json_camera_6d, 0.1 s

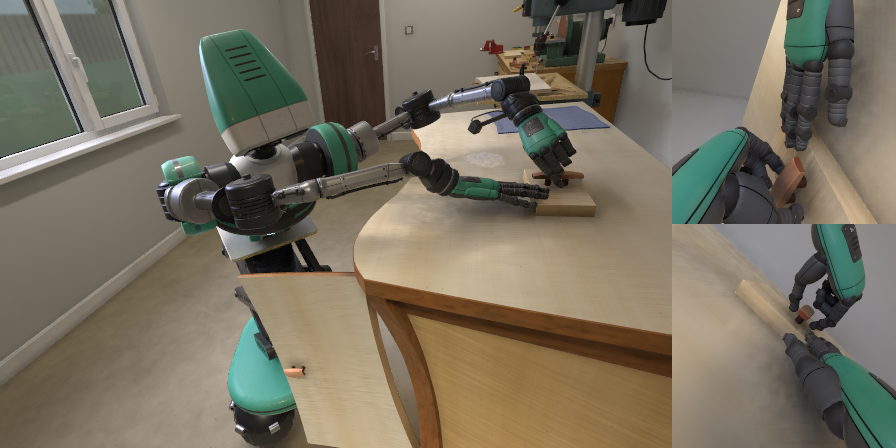R 338 -5 820, 44 81 38, 89 -37 -25, 38, tips 55 104 75, 26 151 86, 4 162 90, -18 152 88, -39 123 85. L 463 -96 795, 62 76 20, 30 -46 84, 18, tips 15 -24 125, 15 -69 125, 6 -44 74, -10 -41 66, -21 -39 60. Camera 1292, -12 -88 -45
{"right": {"position": [0.338, -0.005, 0.820], "rotation": [0.069, -0.449, 0.891, 0.894, -0.368, -0.255], "gripper": 0.038, "thumb": [0.055, 0.104, 0.075], "index": [0.026, 0.151, 0.086], "middle": [0.004, 0.162, 0.090], "ring": [-0.018, 0.152, 0.088], "little": [-0.039, 0.123, 0.085]}, "left": {"position": [0.463, -0.096, 0.795], "rotation": [-0.728, 0.457, 0.511, 0.299, -0.459, 0.836], "gripper": 0.018, "thumb": [0.015, -0.024, 0.125], "index": [0.015, -0.069, 0.125], "middle": [0.006, -0.044, 0.074], "ring": [-0.010, -0.041, 0.066], "little": [-0.021, -0.039, 0.060]}}

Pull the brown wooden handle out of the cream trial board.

{"right": {"position": [0.337, 0.009, 0.828], "rotation": [0.068, -0.459, 0.886, 0.923, -0.307, -0.230], "gripper": 0.022, "thumb": [0.056, 0.104, 0.075], "index": [0.028, 0.139, 0.102], "middle": [0.005, 0.146, 0.110], "ring": [-0.017, 0.139, 0.104], "little": [-0.040, 0.123, 0.085]}, "left": {"position": [0.466, -0.096, 0.795], "rotation": [-0.730, 0.456, 0.510, 0.298, -0.459, 0.837], "gripper": 0.017, "thumb": [0.015, -0.024, 0.124], "index": [0.015, -0.070, 0.125], "middle": [0.006, -0.044, 0.075], "ring": [-0.010, -0.040, 0.067], "little": [-0.021, -0.039, 0.060]}}
